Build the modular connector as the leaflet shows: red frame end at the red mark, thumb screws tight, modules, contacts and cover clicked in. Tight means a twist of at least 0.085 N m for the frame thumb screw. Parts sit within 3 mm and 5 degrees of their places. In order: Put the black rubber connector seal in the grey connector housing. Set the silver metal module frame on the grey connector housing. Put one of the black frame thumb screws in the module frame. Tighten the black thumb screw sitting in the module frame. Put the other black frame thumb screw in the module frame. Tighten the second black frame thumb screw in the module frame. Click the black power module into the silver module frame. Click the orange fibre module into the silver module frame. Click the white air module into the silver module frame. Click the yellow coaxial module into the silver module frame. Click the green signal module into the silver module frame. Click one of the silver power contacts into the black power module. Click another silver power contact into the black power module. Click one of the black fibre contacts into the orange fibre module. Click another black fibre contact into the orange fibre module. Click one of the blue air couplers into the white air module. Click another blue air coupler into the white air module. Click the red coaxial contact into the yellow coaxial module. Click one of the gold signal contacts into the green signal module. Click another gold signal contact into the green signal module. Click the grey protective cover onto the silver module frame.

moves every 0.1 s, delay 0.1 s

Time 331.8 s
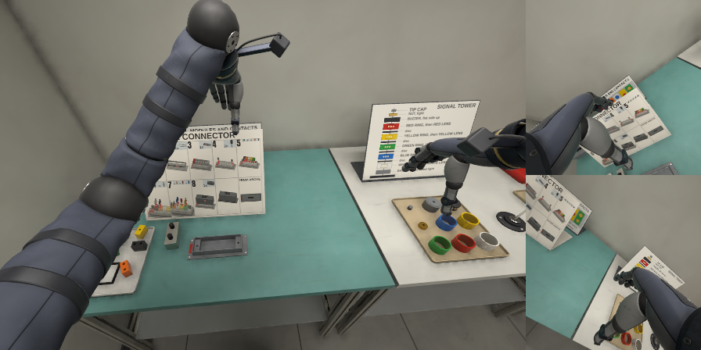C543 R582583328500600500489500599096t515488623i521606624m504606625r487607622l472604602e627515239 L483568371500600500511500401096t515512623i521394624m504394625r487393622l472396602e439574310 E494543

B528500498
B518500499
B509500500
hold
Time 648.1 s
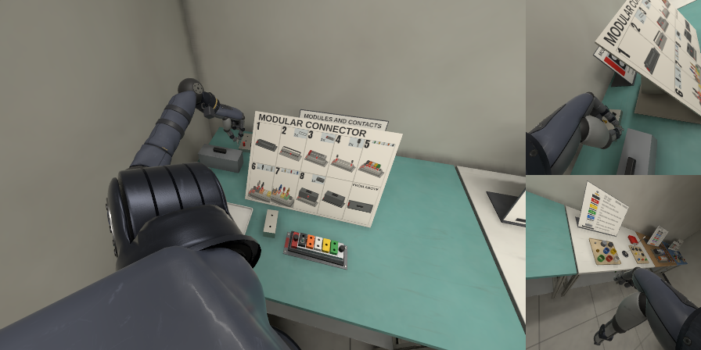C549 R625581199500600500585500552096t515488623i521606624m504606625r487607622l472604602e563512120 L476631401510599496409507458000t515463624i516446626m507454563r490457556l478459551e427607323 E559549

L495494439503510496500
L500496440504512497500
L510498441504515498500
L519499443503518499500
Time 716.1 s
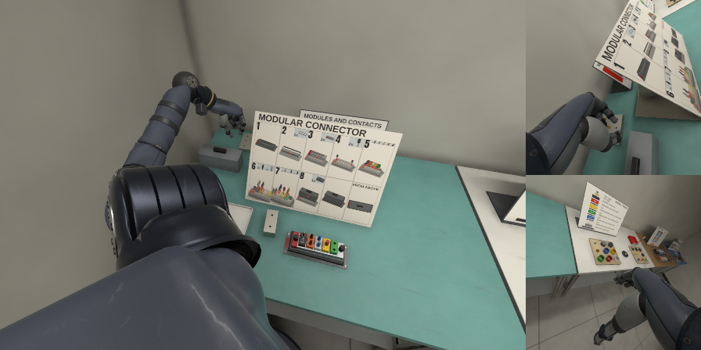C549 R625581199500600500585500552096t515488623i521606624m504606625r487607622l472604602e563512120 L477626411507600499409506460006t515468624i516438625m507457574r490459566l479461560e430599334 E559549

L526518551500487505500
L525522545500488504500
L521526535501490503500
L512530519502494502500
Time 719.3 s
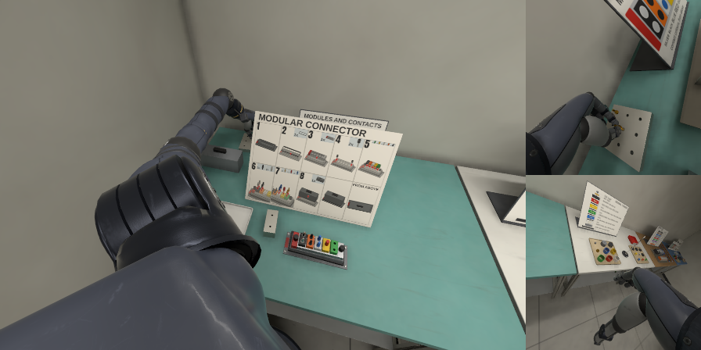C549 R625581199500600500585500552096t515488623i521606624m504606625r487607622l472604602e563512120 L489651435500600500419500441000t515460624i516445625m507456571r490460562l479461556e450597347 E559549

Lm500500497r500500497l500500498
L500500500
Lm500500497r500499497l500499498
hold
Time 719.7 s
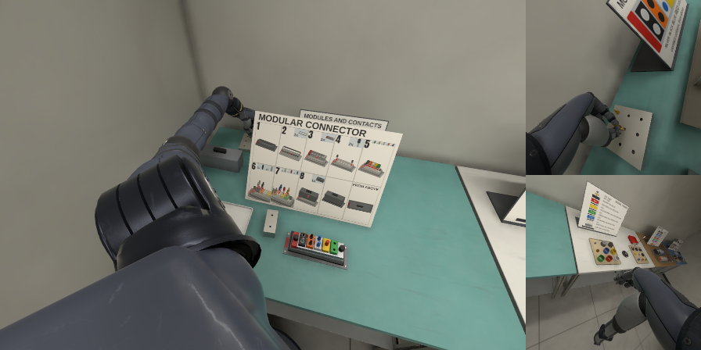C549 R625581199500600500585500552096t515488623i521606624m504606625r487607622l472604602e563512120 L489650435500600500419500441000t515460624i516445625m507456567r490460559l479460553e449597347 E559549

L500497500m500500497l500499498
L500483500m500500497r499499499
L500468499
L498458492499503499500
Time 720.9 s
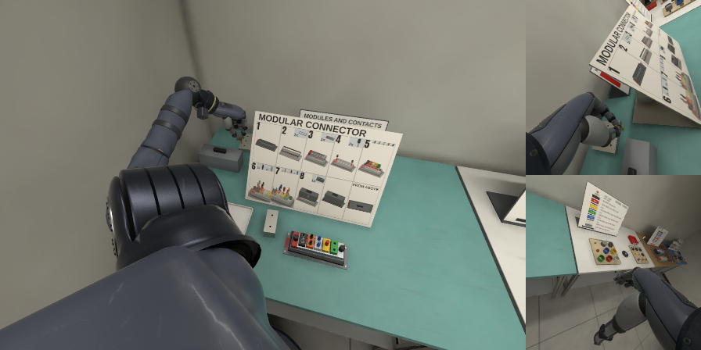C549 R625581199500600500585500552096t515488623i521606624m504606625r487607622l472604602e563512120 L478627397517599500406516471000t515460624i516445625m507455562r490458556l478458551e426608321 E559549

L496499438505516494500
L510496440505521497500
L523492444505525500500
L535489451506528502500
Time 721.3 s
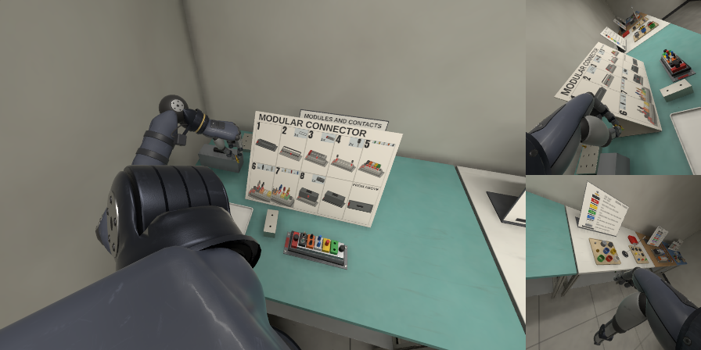C549 R625581199500600500585500552096t515488623i521606624m504606625r487607622l472604602e563512120 L481625371522598503402522501000t515460624i516445625m507455562r490458556l478458551e423614306 E559549

L543487457505530504500
L548486460505531505500
L550485462504531505500
L550485462503531505500
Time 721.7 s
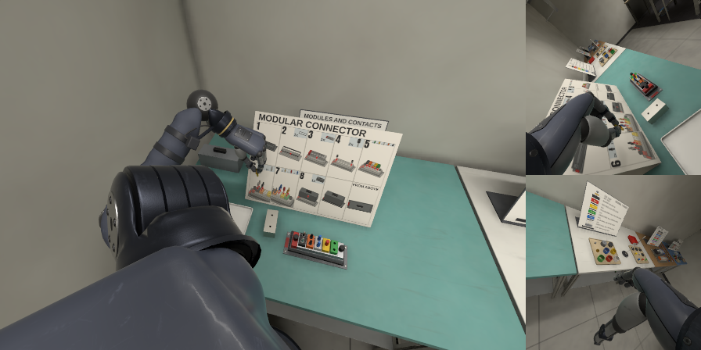C549 R625581199500600500585500552096t515488623i521606624m504606625r487607622l472604602e563512120 L500619354516599503411513544000t515460624i516445625m507455562r490458556l478458551e425610316 E559549

L549485463503531505500
L545489465503529505500
L542493467502527504500
L538499469500525503500
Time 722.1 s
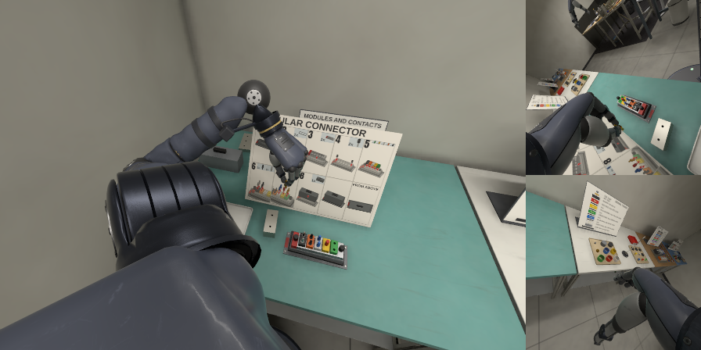C549 R625581199500600500585500552096t515488623i521606624m504606625r487607622l472604602e563512120 L520614339508600502437503578000t515460624i516445625m507455562r490458556l478458551e435598338 E559549

L535506471500523503500
L534511473499522502500
L535520472498523502500
L536531469498525502500
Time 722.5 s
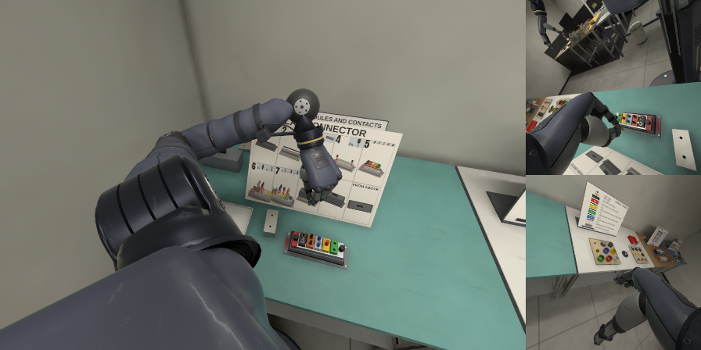C549 R625581199500600500585500552096t515488623i521606624m504606625r487607622l472604602e563512120 L534620327503600499467502594000t515460624i516445625m507455562r490458556l478458551e455597348 E559549

L535539468497525502500
L533542469497524502500e552522490
L526538476498518502500e539513492
L516531485499512501500
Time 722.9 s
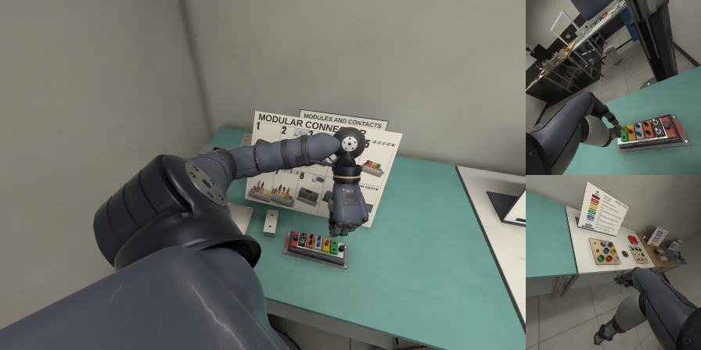C549 R625581199500600500585500552096t515488623i521606624m504606625r487607622l472604602e562512120 L547637314498600495500505600000t515460624i516445625m507455562r490458556l478458551e476607345 E559549

L508520492499507500500
L503510496
L501503499
L500501500500500499500
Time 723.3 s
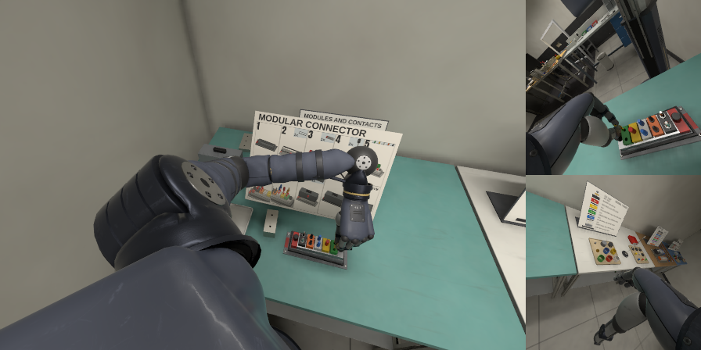C549 R625581199500600500585500552096t515488623i521606624m504606625r487607622l472604602e563512120 L550642312497600495506506600000t515460624i516445625m507455562r490458556l478458551e480609343 E559549

hold
L500500500
hold
L500501500
L499503500
L499504500
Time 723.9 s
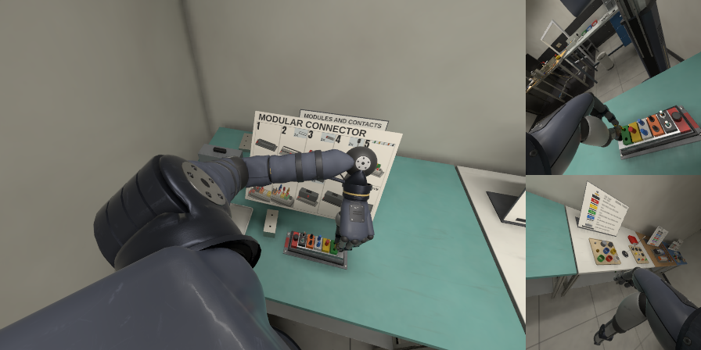C549 R625581199500600500585500552096t515488623i521606624m504606625r487607622l472604602e563512120 L550643312498600495507505600000t515460624i516445625m507455562r490458556l478458551e480609343 E559549

L500505500
L500504500
L500502500499500500500
hold
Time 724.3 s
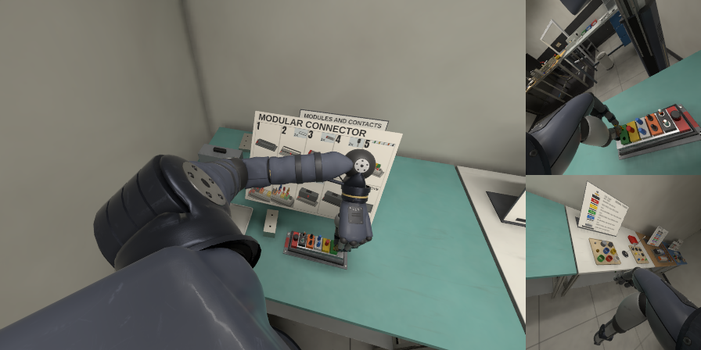C549 R625581199500600500585500552096t515488623i521606624m504606625r487607622l472604602e563512120 L550645312498600495507506600000t515460624i516445625m507455562r490458556l478458551e479610342 E559549

hold
L500504500
L500507500
L500509499
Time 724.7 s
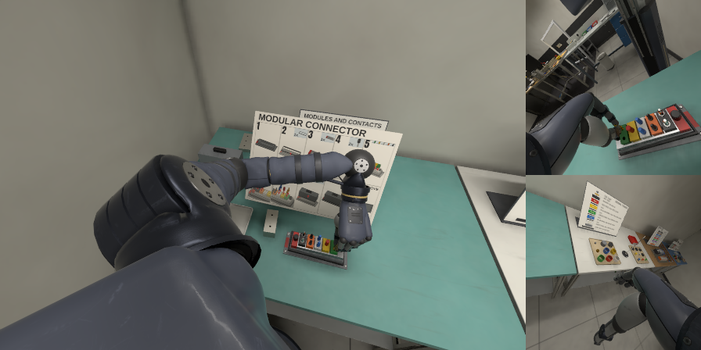C549 R625581199500600500585500552096t515488623i521606624m504606625r487607622l472604602e563512120 L550646312498600494507506600000t515460624i516445625m507455562r490458556l478458551e479610342 E559549

L500508500
L499505500
hold
L500501500
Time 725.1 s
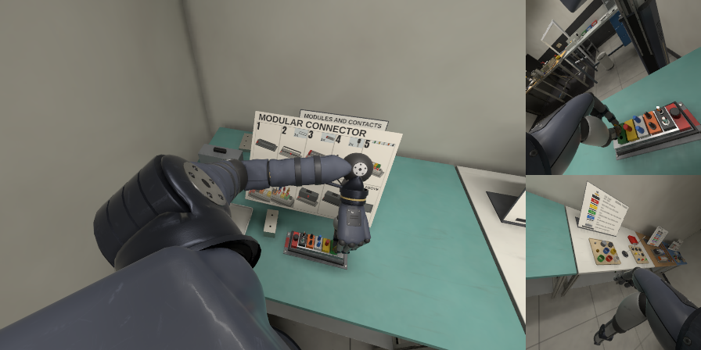C549 R625581199500600500585500552096t515488623i521606624m504606625r487607622l472604602e563512120 L550648312499600494507506600000t515460624i516446625m507455562r490458556l478458551e479611342 E559549

L500498500
L500497500
hold
hold
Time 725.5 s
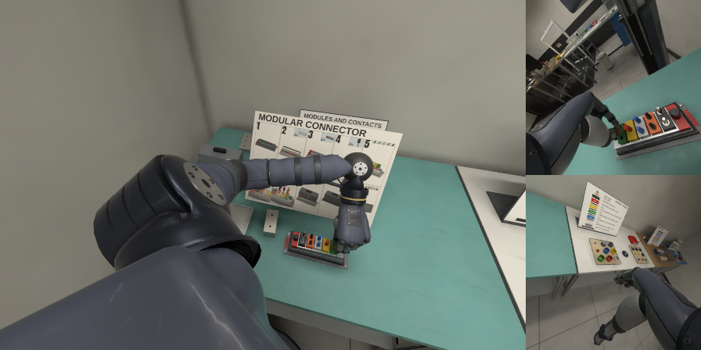C549 R625581199500600500585500552096t515488623i521606624m504606625r487607622l472604602e563512120 L550647312498600494507506600000t515460624i516445625m507455562r490458556l478458551e479610342 E559549

L500498500t501492497i501508497r500499500
L500495500t500497499i500503499r500499500
L499481502501498500500t500501500i500499500r500501500
L497465505501495500500t500502500i500498500r500501500
L491456515502486501500t500505500i499495500m500500501r500501501l500500501
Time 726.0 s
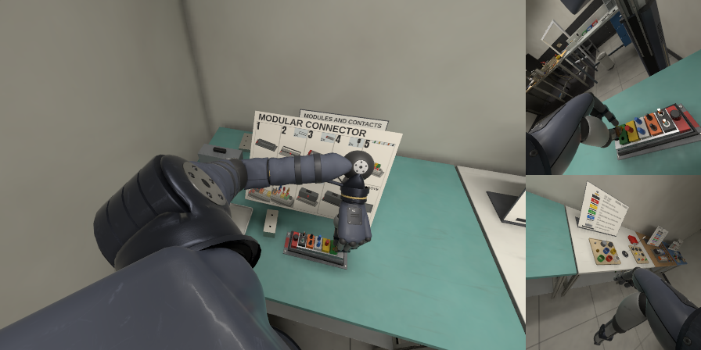C549 R625581199500600500585500552096t515488623i521606624m504606625r487607622l472604602e563512120 L549641312498600494505506600000t515461624i516445625m507455562r490458556l478458551e478608344 E559549

L485452525503477501500t500505500m500501505r500501504l500501503
L481451530504472500500t500504500m500502507l501503504
L479451531504471499500i500498500m500501504r500501507l501502505
L476453532503470499500m500502504l500500503
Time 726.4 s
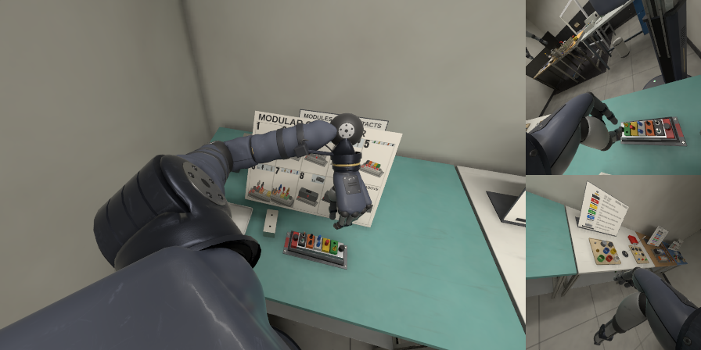C549 R625581199500600500585500552096t515488623i521606624m504606625r487607622l472604602e563512120 L543621323499600499471501596003t515466624i516440625m507456568r490459560l478461554e464597351 E559549

L474458532503470498500m499501504r500500504l500500502
L475471526502474498500r500500502l500500502
L477483519501480498500m500500502l501501502e454474493
L478489516501484497500m500499502r500500501l501500502e466496486
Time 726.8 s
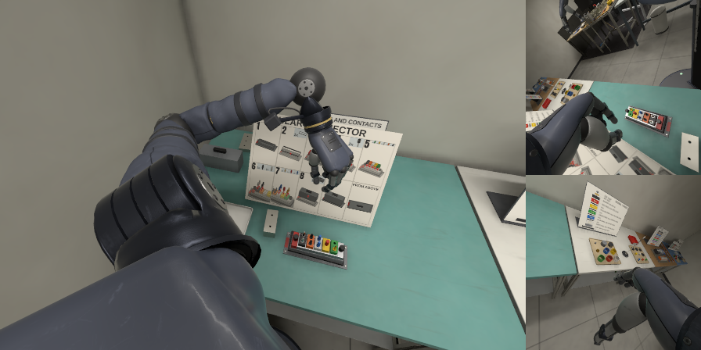C549 R625581199500600500585500552096t515488623i521606624m504606625r487607622l472604602e563512120 L533605335502600503435499576004t515467624i516439625m506458572r490460565l478461558e442581351 E559549

L477491516500484497500e473518479
L471495518500482496500
L463500520499479495500
L456504521498477494500
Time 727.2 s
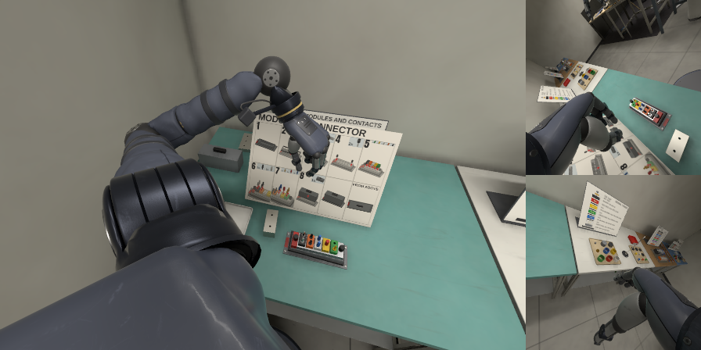C549 R625581199500600500585500552096t515488623i521606624m504606625r487607622l472604602e563512120 L521602342507600504418504557004t515467624i516439625m506457574r490460566l479461559e431595338 E559549

L449509522498475494500
L444513523497474493500
L442515524495474493500
L443515526494473493500
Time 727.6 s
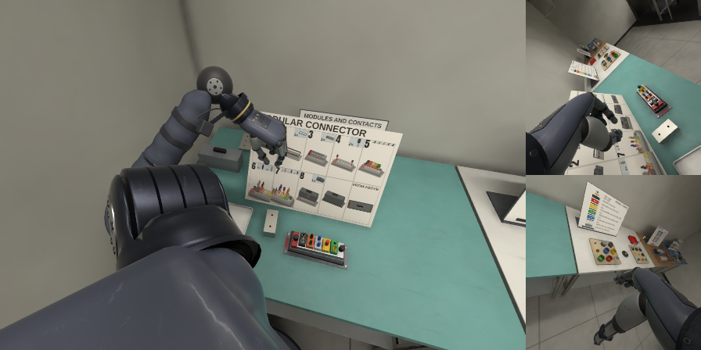C549 R625581199500600500585500552096t515488623i521606624m504606625r487607622l472604602e563512120 L500606352517598504404516522004t515467624i516439625m506457574r490460566l479461559e425612313 E559549

L447516531493472494500
L454516538491471496500
L466516547488470498500
L479516555487471501500
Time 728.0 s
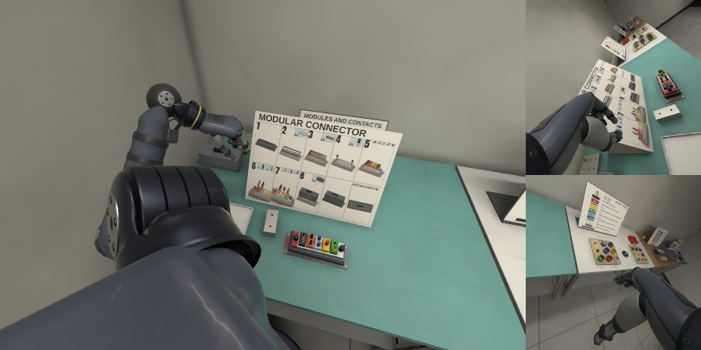C549 R625581199500600500585500552096t515488623i521606624m504606625r487607622l472604602e563512120 L478611366524597501405524479004t515467624i516439625m506457574r490460566l479461559e424616304 E559549

L493514560487473504500
L504512562487475507500
L510511563487476508500
L513511563488477509500e516477549
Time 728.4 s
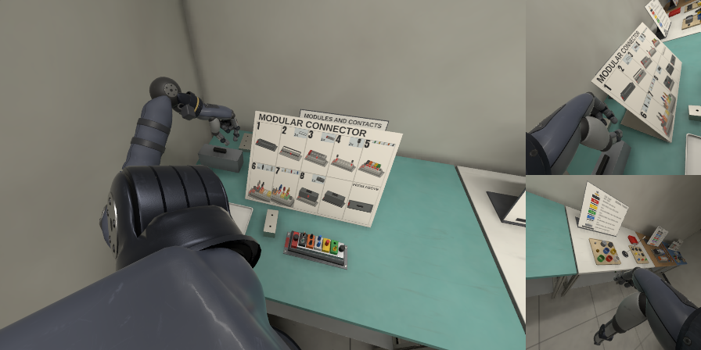C549 R625581199500600500585500552096t515488623i521606624m504606625r487607622l472604602e563512120 L475617391520597490420510441004t515467624i516439625m506457574r490460566l479461559e425608320 E559549

L514511562489477510500e520473549
L514511561491478511500
L515514557493480510500
L516517552496483510500
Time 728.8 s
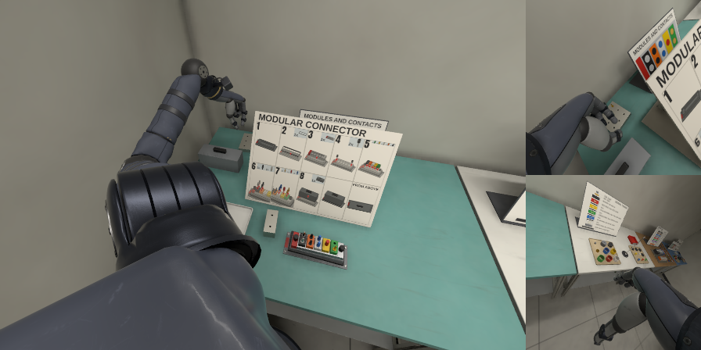C549 R625581199500600500585500552096t515488623i521606624m504606625r487607622l472604602e563512120 L480621417511597479444489418004t515467624i516439625m506457574r490460566l479461559e434594340 E559549

L519525546501486509500
L522534542506489507500
L527543532511496505500
L530546521514501504500
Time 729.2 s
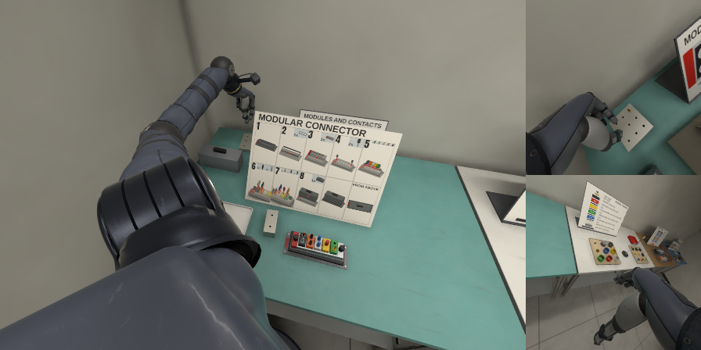C549 R625581199500600500585500552096t515488623i521606624m504606625r487607622l472604602e563512120 L488633436504598482461485409004t515467624i516439625m506457574r490460566l479461559e447589350 E559549

L526540511513504503500
L519528505511504502500
L511517501507503501500
L505508500
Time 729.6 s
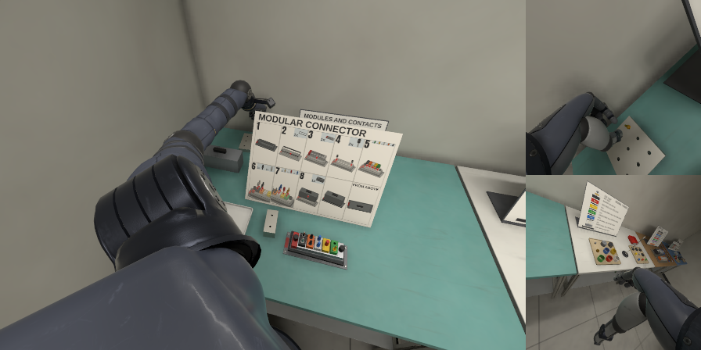C549 R625581199500600500585500552096t515488623i521606624m504606625r487607622l472604602e563512120 L497647441500600498457498410004t515467624i516439625m506457574r490460566l479461559e453596348 E559549

L502503500
L501501500501500500500
hold
hold
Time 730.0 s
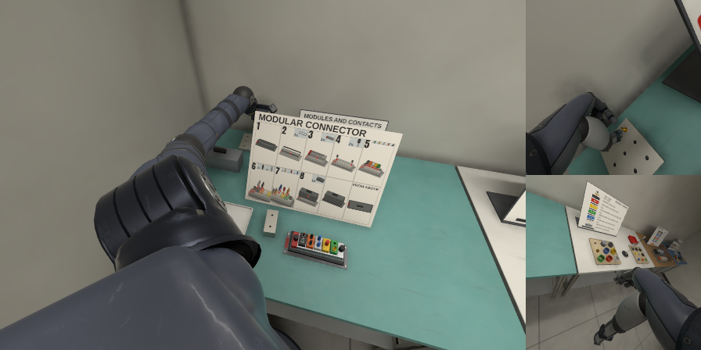C549 R625581199500600500585500552096t515488623i521606624m504606625r487607622l472604602e563512120 L498649441500600500457500410004t515467624i516439625m506457574r490460566l479461559e453597348 E559549

L500507500
L500514500
L500516501
L500513501
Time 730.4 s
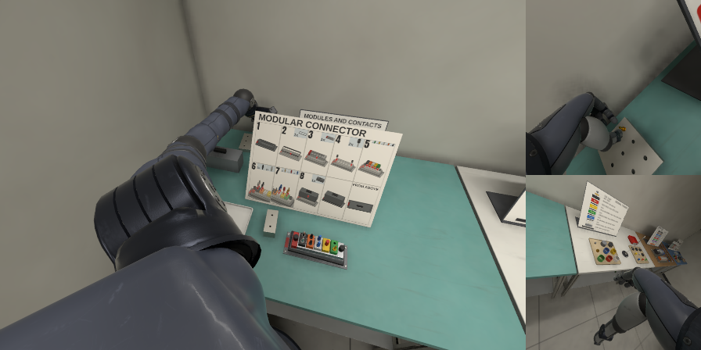C549 R625581199500600500585500552096t515488623i521606624m504606625r487607622l472604602e563512120 L498652441500600500457500410004t515467624i516439625m506457574r490460566l479461559e454598348 E559549

L500507500
hold
hold
hold
